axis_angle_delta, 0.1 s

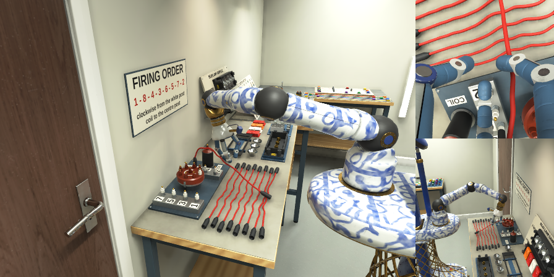R 539 -86 133, -30 0 -95, 72 65 -23, 30, tips 0 -23 147, 20 12 147, -20 12 147. Base. Camera 271 894 623, 32 -87 -37, -94 -34 -3

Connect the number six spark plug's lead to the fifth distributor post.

position: -3.9 2.0 -1.1; rotation: -0.38 0.45 -0.81 14.9; gripper: 3.0; thumb: 0.0 0.0 0.1; index: 0.0 0.0 0.0; middle: 0.0 0.0 0.0
